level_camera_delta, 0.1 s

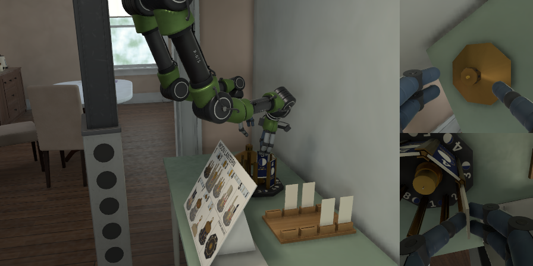R 244 496 1377, -24 96 -13, 11 -10 -99, 0, tips 0 -7 145, 12 8 146, -12 8 146. L 231 503 1738, 42 87 27, -37 43 -82, 59, tips 0 39 145, 12 -38 146, -12 -38 146. Base. Camera 682, -1 29 96, 100 2 0

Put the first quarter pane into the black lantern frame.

R500541500500500499500t500514493i500490495m500488495 L500500500500500500501t500500500i500500500m500500500 B500500500
